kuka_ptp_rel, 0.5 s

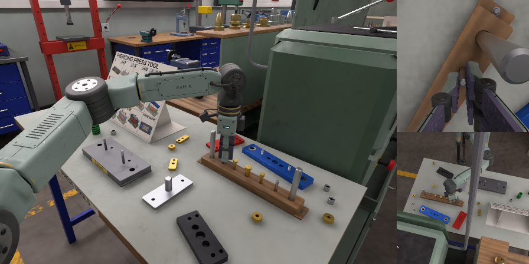R joints -37 103 87 76 -102 -95 20, 822 -20 57, 0 0 -100, 87 50 0, 7. Torso joints 611. Base. Camera 287 -396 485, 65 60 -47, 69 -73 2

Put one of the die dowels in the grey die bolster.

PTP_REL {A1 1.09, A2 5.71, A3 -2.86, A4 -4.85, A5 -4.24, A6 -5.27, A7 2.19}
GRIP(0.4)
